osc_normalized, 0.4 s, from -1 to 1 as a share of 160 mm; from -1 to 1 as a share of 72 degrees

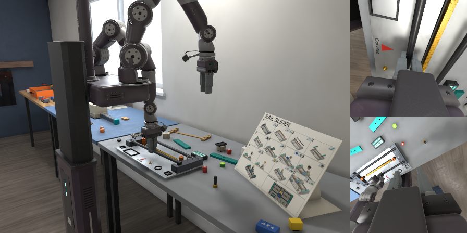R 303 -353 390, 0 0 -100, -35 -94 0, 39. L 227 -44 51, 0 -1 -100, 100 1 0, 14. Base. Camera -502 -1185 567, 59 77 -24, 79 -61 -1

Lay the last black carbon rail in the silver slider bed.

[0.000, 0.002, 0.001, 0.000, 0.000, 0.000, 0.18, -0.006, 0.008, 0.008, 0.000, 0.000, 0.000, 1.00, 0.000, 0.000, 0.000]
